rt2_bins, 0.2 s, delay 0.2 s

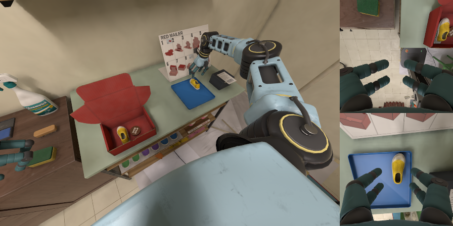R 572 -506 107, 14 -1 -99, -9 -100 0, 58, tips 19 -37 131, 19 37 131, -19 37 131, -19 -37 130. L 367 304 245, 0 0 -100, -1 -100 0, 25, tips 19 20 110, 19 -20 109, -19 -20 109, -19 20 109. Base. Head -32 56. Camera 119 0 579, 47 -31 -82, -53 -85 3

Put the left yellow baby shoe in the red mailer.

0 126 128 103 127 128 121 151 128 130 128 128 125 128 128 126 128 128 130 128 128 128 128 128 128 128 199 128 128 128 128 128 128 128 128 128 128 128 128 128 128 128 128 128
